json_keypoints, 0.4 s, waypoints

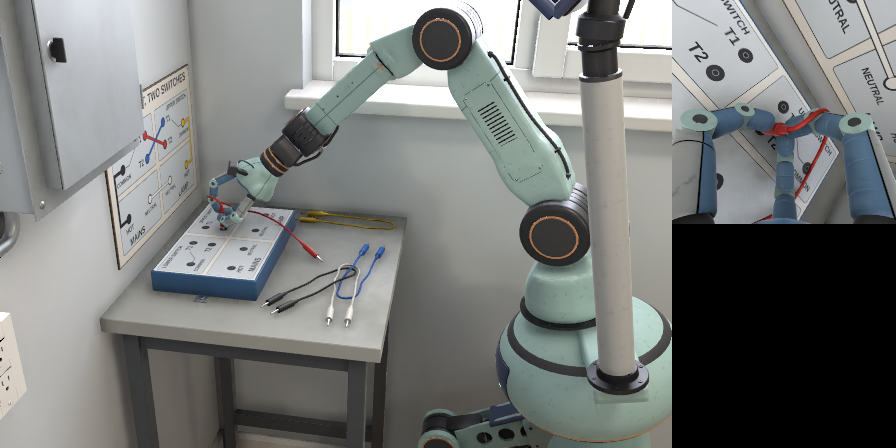R 620 -86 871, 70 17 -69, 40 -90 19, 7, tips 0 -18 133, 7 6 131, -5 5 131. Base. Camera 167 1156 1465, 15 -89 -43, -99 -17 1
{"arm": {"points": [535.6, -106.8, 953.8, 614.6, -74.3, 868.4, 625.4, -98.4, 873.5], "thumb": [0.0, -18.4, 132.7], "index": [7.0, 5.5, 130.9], "middle": [-5.4, 4.5, 131.4]}, "base": [0.0, 0.0, 0.000]}

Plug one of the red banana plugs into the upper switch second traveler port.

{"arm": {"points": [548.4, -101.4, 974.4, 604.2, -61.9, 872.7, 626.4, -106.6, 880.0], "thumb": [0.0, -21.3, 133.0], "index": [22.9, 12.1, 133.0], "middle": [-18.9, 11.2, 133.0]}}
